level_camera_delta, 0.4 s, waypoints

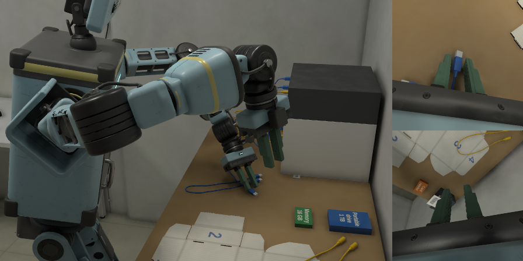R 155 424 852, 23 97 -4, 73 -15 67, 22. L 170 753 1317, 39 71 -59, -84 0 -54, 22. Base. Camera 1632, -1 39 92, 100 2 0

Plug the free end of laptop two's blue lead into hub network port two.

R500500500 L502512498500500500500 B500500500
